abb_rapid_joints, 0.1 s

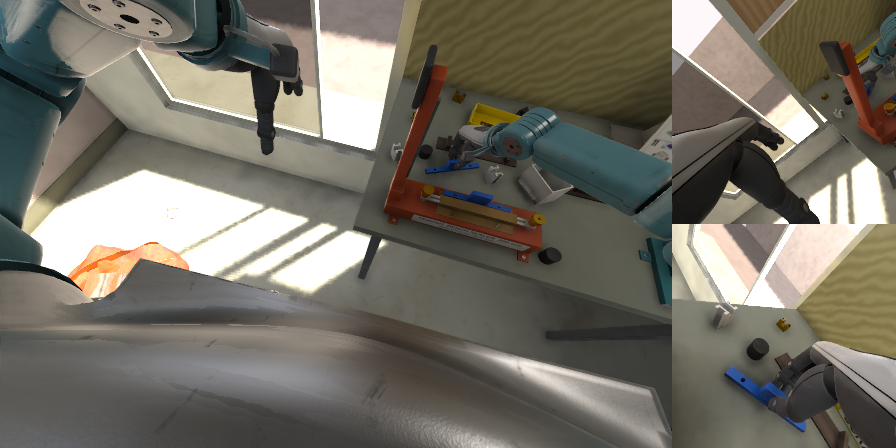R joints 72 33 -88 71 54 -40 35, 621 -192 832, 0 0 -100, 96 29 0, 8, tips 15 33 124, 24 55 126, 7 57 125. L joints 81 42 -53 142 63 -115 81, 387 158 1107, 0 0 -100, -100 0 0, 96, tips 15 12 123, 21 -106 124, 4 -106 125. Torso joints 327. Base. Camera 121 14 1360, 42 10 -90, 24 -97 0
T_ROB_R: MoveAbsJ [72.4,33.4,-88.4,70.7,53.6,-39.8,34.6], vmax, fine, tool0;
T_ROB_R: g_MoveTo 7.9;
T_ROB_R: Set_thumb [14.6,33.4,124.5];
T_ROB_R: Set_index [24.3,55.4,125.8];
T_ROB_R: Set_middle [6.7,57.2,125.3];
T_ROB_L: MoveAbsJ [80.8,41.5,-53.4,141.7,62.7,-115.4,81.3], vmax, fine, tool0;
T_ROB_L: g_MoveTo 96.0;
T_ROB_L: Set_thumb [15.2,12.0,123.1];
T_ROB_L: Set_index [21.2,-105.7,124.2];
T_ROB_L: Set_middle [4.1,-106.2,125.3];
Set_torso [326.5];
Set_base [0.0,0.0,0.0];

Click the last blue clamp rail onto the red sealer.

T_ROB_R: MoveAbsJ [74.0,34.8,-88.4,73.9,53.3,-42.1,36.7], vmax, fine, tool0;
T_ROB_R: g_MoveTo 0.0;
T_ROB_R: Set_thumb [15.8,42.3,122.3];
T_ROB_R: Set_index [23.1,50.3,124.0];
T_ROB_R: Set_middle [6.2,54.0,123.8];
